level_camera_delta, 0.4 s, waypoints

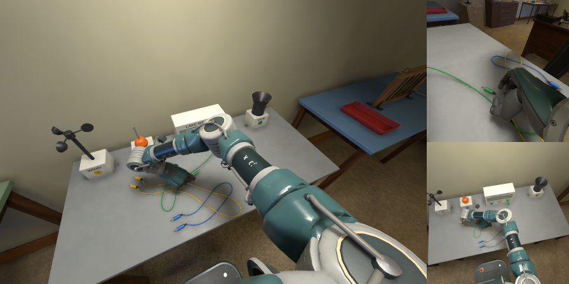R -113 615 361, 29 86 42, 83 0 -56, 12, tips 17 28 106, 17 66 108, 7 44 74, -10 40 66, -22 39 59. Base. Head -24 48. Camera 649, 0 74 67, 100 0 0

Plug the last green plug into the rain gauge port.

R522520509500516500501t500499500i500500500m500500499r500500500l500500500 B500500500
